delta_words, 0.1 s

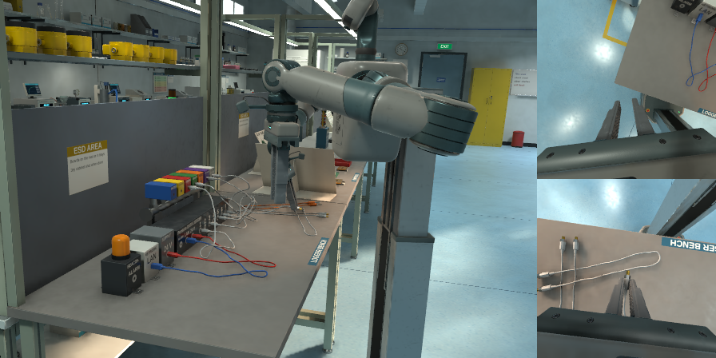R 126 519 1936, 30 95 -9, -28 0 -96, 13. L 30 256 1037, 0 100 0, -22 0 97, 27. Base. Camera 1405, 1 21 98, 100 -4 0

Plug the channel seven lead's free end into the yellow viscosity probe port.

R left 3 near 5 cw 2 close 13 L right 0 B500500500
